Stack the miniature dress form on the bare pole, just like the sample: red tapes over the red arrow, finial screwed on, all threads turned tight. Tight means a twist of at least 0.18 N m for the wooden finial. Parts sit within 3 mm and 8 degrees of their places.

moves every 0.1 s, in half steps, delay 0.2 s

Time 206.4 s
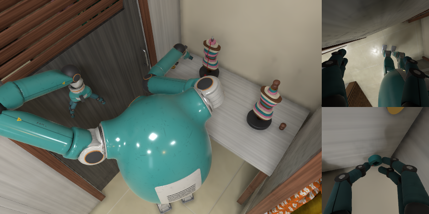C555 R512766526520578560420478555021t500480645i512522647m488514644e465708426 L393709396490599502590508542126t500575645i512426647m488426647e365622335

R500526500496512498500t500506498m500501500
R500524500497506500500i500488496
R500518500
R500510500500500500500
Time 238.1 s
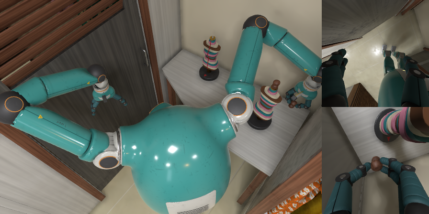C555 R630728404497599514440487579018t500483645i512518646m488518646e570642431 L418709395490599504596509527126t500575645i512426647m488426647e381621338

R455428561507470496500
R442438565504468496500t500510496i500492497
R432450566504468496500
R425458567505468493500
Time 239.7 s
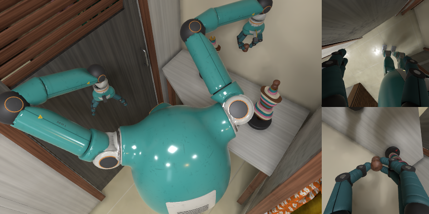C555 R579694467498599512400499499018t500483645i512518646m488518646e514640425 L418709395490599504596509527126t500575645i512426647m488426647e381622338

R425486578492476497500e501514507
R418482570493476498500
R414482563492478500500
R417486558492482500500
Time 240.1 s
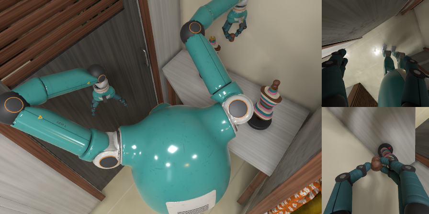C555 R564691485500600505402501480018t500483645i512518646m488518646e515643427 L418709395490599504596508527126t500575645i512426647m488426647e381622338

R435490544
R459494529499496501500
R481498512
R496500504
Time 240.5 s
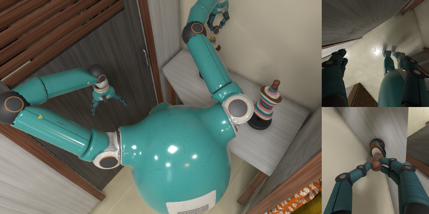C555 R548689495501600500405501469018t500483645i512518646m488518646e517646429 L418709395490599504596509527126t500575645i512426647m488426647e381622338

hold
hold
hold
hold
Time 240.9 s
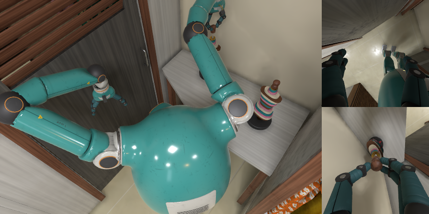C555 R547689496500600499405500469018t500483645i512518646m488518646e517646430 L418709395490599504596508527126t500575645i512426647m488426647e381622338

R501508499
R503518500
R501524501
R501522501
R500520500
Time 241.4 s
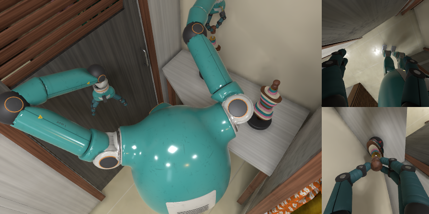C555 R547691496500600500405500469018t500483645i512518646m488518646e517647430 L418709395490599504596508527126t500575645i512426647m488426647e381622338

R500518500
R500516500
R500516500
R500512500
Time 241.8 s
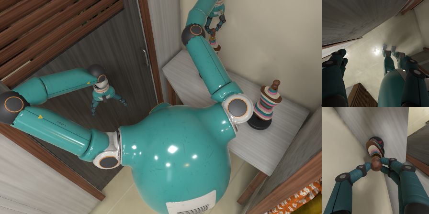C555 R547695496500600499405500469018t500483645i512518646m488518646e515649430 L418709395490599504596509527126t500575645i512426647m488426647e381622338

R500506500
hold
hold
R500502500500528500500e500498500
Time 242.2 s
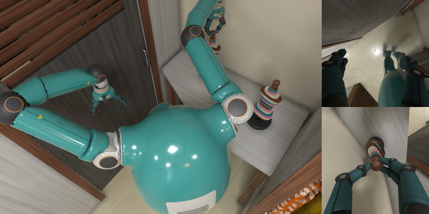C555 R547697496500600500405500469018t500483645i512518646m488518646e515650430 L418709395490599504596508527126t500575645i512426647m488426647e381622338

R500502500500558500500
R500502500500582500500
R499502499500598500500e496508501
R499502499500604500500
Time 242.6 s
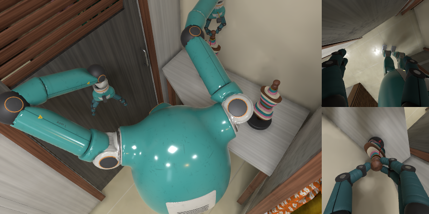C555 R547697496500600499400500505018t500482645i512518646m488518646e515651430 L418709395490599504596508527126t500575645i512426647m488426647e381622338

R499502499500604500500
R499502499500604500500e493508501
R497502500500606500500
R497502500500606500500
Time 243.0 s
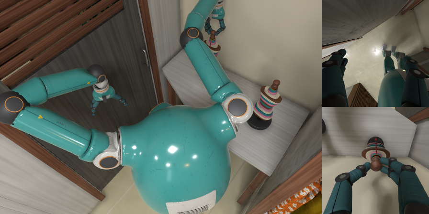C555 R547697495500600500432500573018t500482645i512518646m488518646e514652430 L418709395490599504596509527126t500575645i512426647m488426647e381622338

R497502500501606501500e496506498
R497502500501604501500
R497502500500604500500
R496502501500606500500e497508503
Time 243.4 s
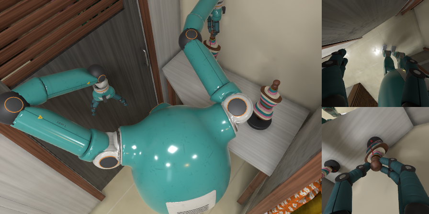C555 R547697495500600501503499600018t500482645i512518646m488518646e513654430 L418709395490599504596508527126t500575645i512426647m488426647e381622338

R497502503500606500500
R497502503501604501500
R497502503501604501500e500504503
R497502503500606500500
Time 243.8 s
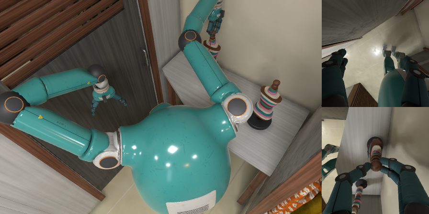C555 R546697495500600501572499569018t500482645i512518646m488518646e512656431 L418709395490599504596509527126t500575645i512426647m488426647e381622338

R498502504499606501500
R498502504501604501500e503504503
R500502503501604501500
R500502503500606500500
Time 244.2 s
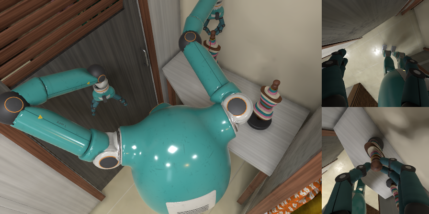C555 R546697496500600500600500499018t500482645i512518646m488518646e513657431 L418709395490599504596508527126t500575645i512426647m488426647e381622338

R501502504500604500500e503504503
R500502503501606501500
R500502503501606501500
R503502503500604500500e504502502
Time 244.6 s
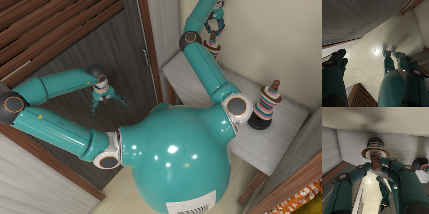C555 R546697496501600500571500429018t500483645i512518646m488518646e513658432 L418709395490599504596509527126t500575645i512426647m488426647e381622339

R503502503500602500500
R501502501501590501500m500490497
R501502501501572501500
R501502501500542500500
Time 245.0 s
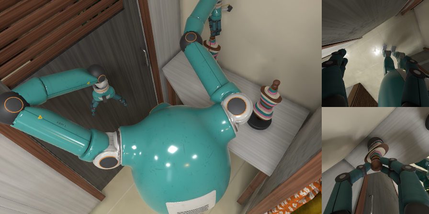C555 R547697496500600500506500400018t500482645i512518646m488518646e514659433 L418709395490599504596508527126t500575645i512426647m488426647e381622338

hold
hold
hold
Rt500506498i500496499m500495498
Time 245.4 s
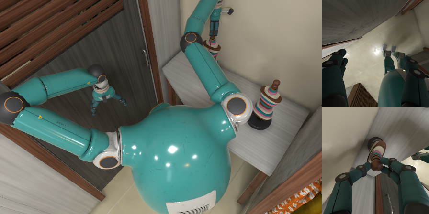C555 R547697496500600500487500401019t500482645i512518646m488519646e514659433 L418709395490599504596508527126t500575645i512426647m488426647e381622338

R499500501t500499500i500499500m500499500
Rt500498500i500502500m500502500
R499500501500494500500t500497500i500503500m500503500
R499500501500470500500t500497500i500504500m500504500
R499500501500442500500t500497500e499492499
R500500500500416500500
R499498499500398500500
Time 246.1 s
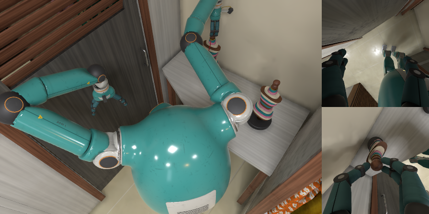C555 R547697496500600499509499400027t500478645i512522646m488522646e514659433 L418709395490599504596509527126t500575645i512426647m488426647e381622338

R499498499500392500500t500499500m500501500e497494497
R499500499500390500500t500498500
R499500499500390500500i500501500
R499502499499390499500e499494496
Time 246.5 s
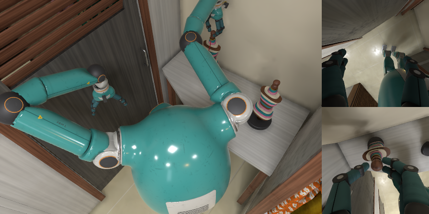C555 R546697496500600500576500435029t500477645i512523646m488523646e513658432 L418709395490599504596508527126t500575645i512426647m488426647e381622338

R500500497499390499500
R500498497500390500500
R500502497500390500500e497494500
R501500499500390500500
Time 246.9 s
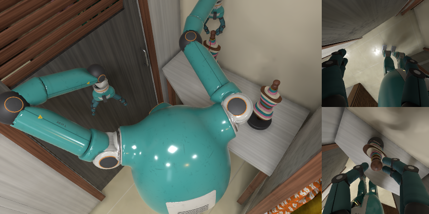C555 R546697496500600500599500510031t500476645i512524646m488524646e513657431 L418709395490599504596508527126t500575645i512426647m488426647e381621338

R501498499500390500500
R501500499499390499500e500490497
R501500499499390499500
R501500499500388500500
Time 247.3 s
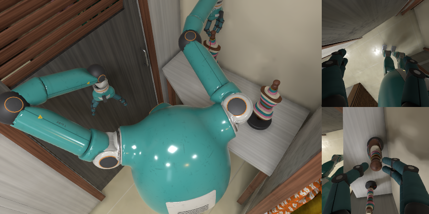C555 R546697495500600500561500579031t500476645i512524646m488524646e513655431 L418709395490599504596509527126t500575645i512426647m488426647e381622338

R503500500500390500500e503492497
R503500500499390499500
R503498500499390499500
R500502500497388500500e503490500
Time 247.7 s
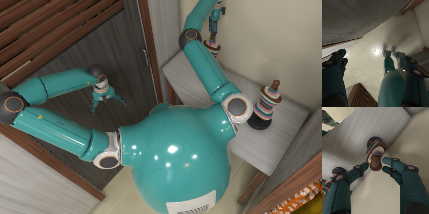C555 R547696495501600500484500599031t500476645i512524646m488524646e513654430 L418709395490599504596508527126t500575645i512426647m488426647e381621338

R501500501499390501500
R501500501500390500500
R501498501501390499500e503488497
R501500501500390500500
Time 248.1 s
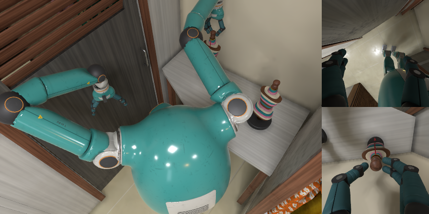C555 R547697495500600500417500556031t500476645i512524646m488524646e514652430 L418709395490599504596508527126t500575645i512426647m488426647e381622338

R501498501500390500500
R500502503499392499500t500503500i500497500m500496500e504490499
R500500503500404500500i500496500m500495500
R499498501500426500500t500503500
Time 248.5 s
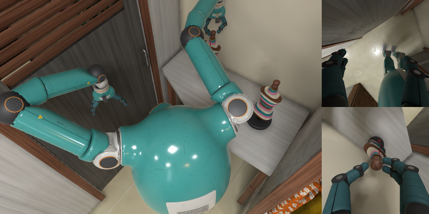C555 R547697496500600500402500478030t500476645i512523646m488523646e515650430 L418709395490599504596509527126t500575645i512426647m488426647e381622338

R500500500500458500500t500503500i500496500m500496500
R500500500500490500500t500503501i500496500
R500500500500528500500t500501500i500499500m500499500
R501502499500558500500t500504499i500497499m500496499
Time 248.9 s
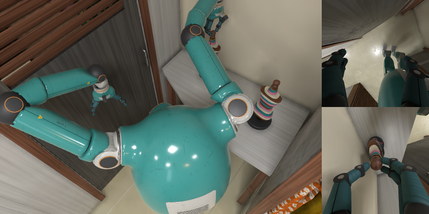C555 R547696496500600500415500447022t500480645i512519646m488519647e515649430 L418709395490599504596508527126t500575645i512426647m488426647e381622338

R501502499500586500500t500508497i500494498m500493498e497504500
R501502499500602500500t500506497i500495498
R500500500500608500500t500507497i500493498m500491497
R499500499500610500500t500507498
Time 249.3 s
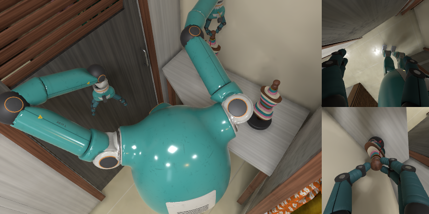C555 R547697496500600500400500501019t500482644i512518646m488518647e514650430 L418709395490599504596508527126t500575645i512426647m488426647e381622338

R499500499500610500500e494506500
R499500499501610501500t500509497i500493498m500491497
R499500499501612501500t500511496i500492498
R499500499500612500500m500490497e499508501
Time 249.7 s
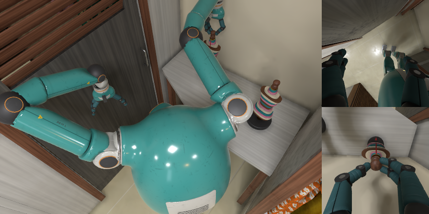C555 R547697495500600500432500573018t500481645i512517646m488517646e513652430 L418709395490599504596509527126t500575645i512426647m488426647e381622339

R499502499500612500500
R497502500500610500500
R497502500500610500500e499506501
R497502500501610501500
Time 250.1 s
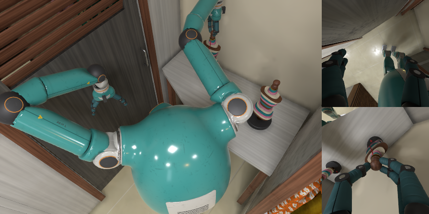C555 R547697495500600500508500600018t500482645i512517646m488517646e513655431 L418709395490599504596508527126t500575645i512426647m488426647e381622338

R496502501501610501500
R497502503499612501500
R497502503499612501500t500509497m500491497e503504503
R497502503500610500500
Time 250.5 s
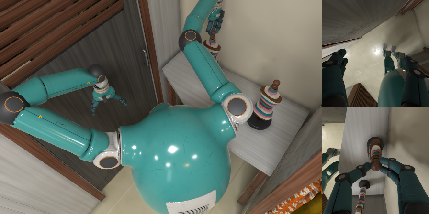C555 R546697495500600500578500562018t500482644i512517646m488517646e513656431 L418709395490599504596509527126t500575645i512426647m488426647e381622338

R497502503501610501500
R498502504501610501500e501504501
R498502504500610500500i500493498
R498502504500612500500
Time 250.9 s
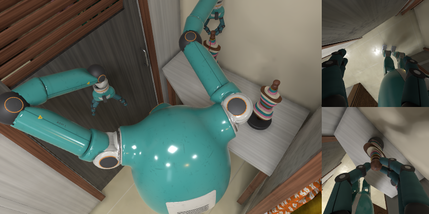C555 R546697496500600500599500486018t500482645i512517646m488517646e513657432 L418709395490599504596509527126t500575645i512426647m488426647e381622338

R498502504500610500500e501504501
R500502503501610501500
R501502504501612501500
R501502504500608500500e503502500
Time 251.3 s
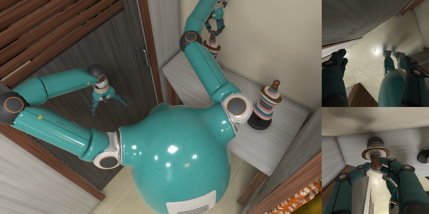C555 R546697496500600500557500418018t500482645i512517646m488517646e513658432 L418709395490599504596509527126t500575645i512426647m488426647e381622339

R500502503500594500500
R501502501500576500500
R500502503500544500500t500508498m500491497
R500502503
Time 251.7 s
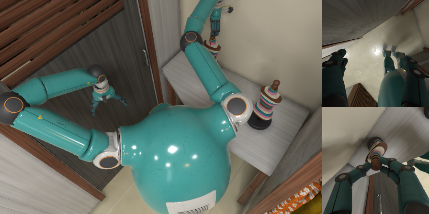C555 R547697496500600500492500400018t500482645i512517646m488517646e514659433 L418709395490599504596508527126t500575645i512426647m488426647e381622338

hold
Rt500507497m500492497
Rt500505498i500495498m500494498
Rt500502499i500498499m500498499
R500500503t500499500i500501500m500501500
Rt500498500i500502500m500502500
R499500501500496500500t500496500i500503500m500503500
R499500501500470500500t500495500i500504500m500504500
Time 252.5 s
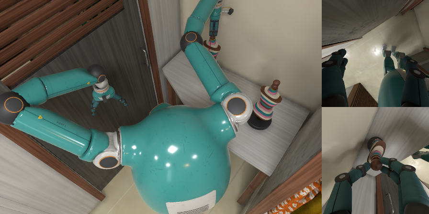C555 R547697496500600499485499401021t500481645i512519646m488519647e514659433 L418709395490599504596509527126t500575645i512426647m488426647e381622338

R499500501500440500500i500504500m500505500
R500500500500414500500m500503500e497492497
R499500499500398500500t500498501
R497498497500392500500
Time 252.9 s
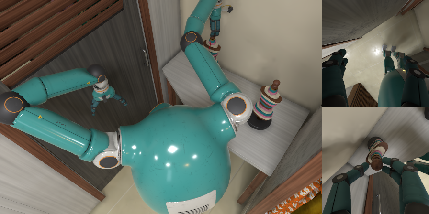C555 R547697496500600499524499403030t500476645i512523646m488524647e514658433 L418709395490599504596508527126t500575645i512426647m488426647e381622338

R499500499500390500500e496496496
R499502499500390500500
R499500499500390500500
R499500499500390500500e499494496
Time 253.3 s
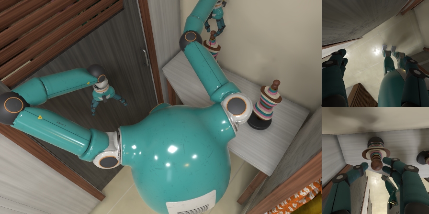C555 R546697496500600500587500450032t500475646i512524646m488524647e513658432 L418709395490599504596508527126t500575645i512426647m488426647e381622338

R500500497500390500500
R502500496500390500500
R501502499500390500500e497494497
R501500499500388500500
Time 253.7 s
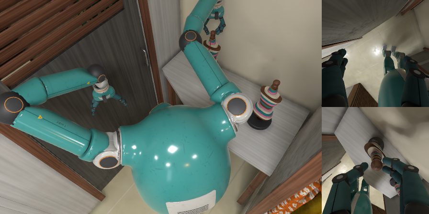C555 R546697495500600500596500529032t500475646i512524646m488524647e513657431 L418709395490599504596508527126t500575645i512426647m488426647e381622338

R501498499500390500500
R501500499499390499500e502490496
R501500499500390500500
R501500499500390500500
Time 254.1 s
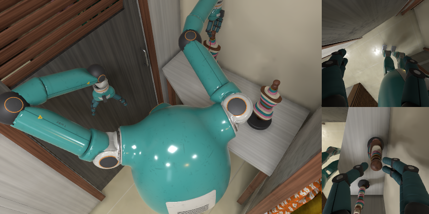C555 R546697495500600500544500590032t500475646i512524646m488524647e513655431 L418709395490599504596508527126t500575645i512426647m488426647e381622338

R503502500501388499500e500494497
R501502501500390500500
R501498501500390500500
R503502500499388499500e503490500
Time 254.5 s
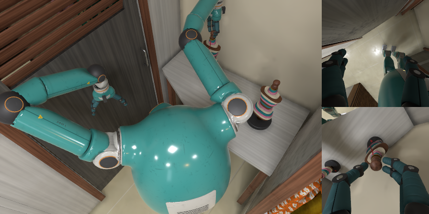C555 R547697495500600500465500594032t500475646i512524646m488524647e513653430 L418709395490599504596508527126t500575645i512426647m488426647e381621338

R503500503499390499500
R501500501500390500500
R501498501500388500500e503488497
R501500501500390500500
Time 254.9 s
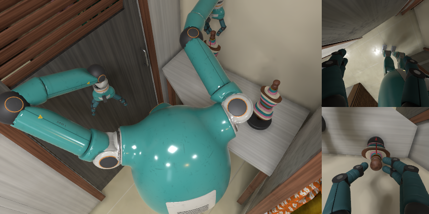C555 R547697496500600500408500538032t500475646i512524646m488524647e514652430 L418709395490599504596508527126t500575645i512426647m488426647e381622338

R500500503500392500500t500505500i500496500m500496500
R500500503501406499500t500506500i500495500m500495500e503490497
R499500501501424499500t500506500m500495500
R500500500500456500500i500495500m500496500
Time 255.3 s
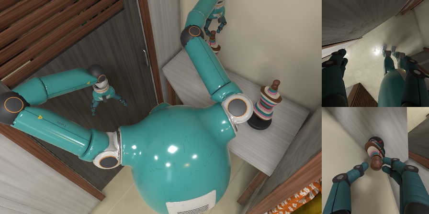C555 R547697496500600500407500463026t500478646i512522646m488521647e515650430 L418709395490599504596508527126t500575645i512426647m488426647e381622338

R500502500499490499500t500504498i500497499m500497499
R500502500500528500500t500509497i500494498m500494498
R500502500500558500500t500512495i500491497m500491497
R501500499500586500500t500509497i500493498m500493498e499504501
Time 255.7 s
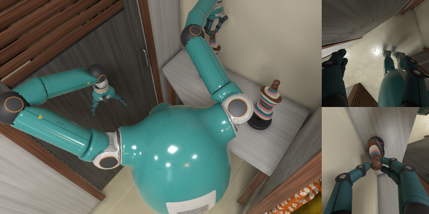C555 R547697496500600500412500453020t500482645i512519646m488518646e515649430 L418709395490599504596509527126t500575645i512426647m488426647e381622338

R500500497500602500500t500507497i500494498m500494498
R500500497501610501500t500506498
R499500499501612501500t500507497
R499500499500610500500t500509497i500494498m500493498e499506501
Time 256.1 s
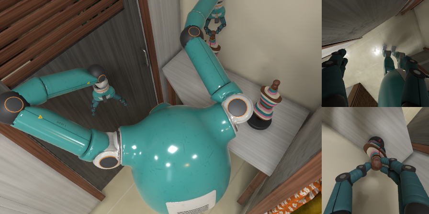C555 R547697496500600500402500522019t500482645i512518646m488518646e514651430 L418709395490599504596509527126t500575645i512426647m488426647e381622338

R499502499500610500500t500507498i500495499m500495499
R499502499501610501500t500509497i500494498m500494498
R497502500501612501500t500510497i500493498m500493498e497508503
R497502500499612501500t500511496i500492497m500492497
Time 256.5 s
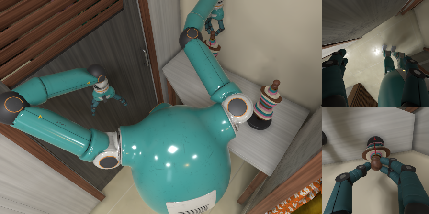C555 R547697495500600500449500586019t500482645i512518646m488518646e513653430 L418709395490599504596508527126t500575645i512426647m488426647e381622338

R496502501499610501500i500493498
R496502501500610500500t500509497m500493498e497506500
R496502501500612500500
R497502503501610501500
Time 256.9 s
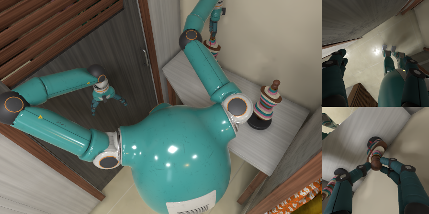C555 R547697495500600500528500596018t500482645i512518646m488517646e513655431 L418709395490599504596509527126t500575645i512426647m488426647e381622338

R497502503500610500500t500508497i500494498
R497502503500612500500m500494498e499504501
R498502504500612500500
R498502504501610501500
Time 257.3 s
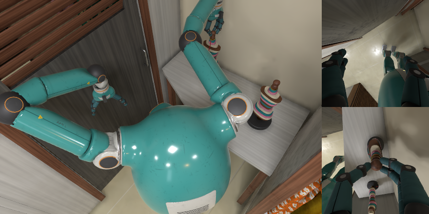C555 R546697495500600499589500545018t500483645i512518646m488518646e513657431 L418709395490599504596509527126t500575645i512426647m488426647e381622338

R498502504501610501500e501504501
R501502504500610500500
R501502504500612500500
R501502504500612500500t500509497i500493498m500492498e501504501
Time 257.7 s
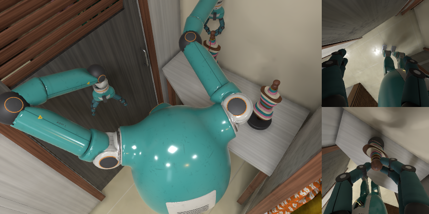C555 R546697496500600500594500466018t500483645i512519646m488518646e513658432 L418709395490599504596508527126t500575645i512426647m488426647e381622338

R501502504500610500500
R503502503500610500500
R503502503500610500500e500502500
R501502501500594500500
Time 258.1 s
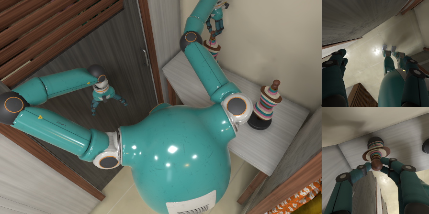C555 R546697496500600499539499408018t500483645i512519646m488518646e514659433 L418709395490599504596508527126t500575645i512426647m488426647e381622338

R503502500501576501500
R501502501501544499500t500507498m500493498
R500502500500516500500
R500502500500502500500
